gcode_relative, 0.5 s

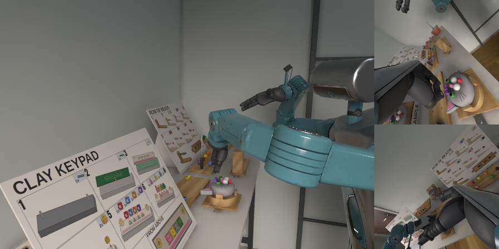R 478 -127 313, 30 95 -11, 86 -32 -39, 96, tips 15 -12 123, 21 106 124, 4 106 125. L 594 72 101, 19 -7 -98, -18 98 -10, 0, tips 20 -41 99, 15 -65 128, 6 -44 74. Camera 451 915 408, 27 -95 -18, -96 -27 0

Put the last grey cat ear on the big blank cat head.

T2 G91 G1 X0.0 Y0.0 Z0.0 A0.0 B0.0 C0.0 S71.6
T2 M100 (thumb) -3.1 35.0 6.8
T2 M100 (index) 0.1 -22.2 -4.2
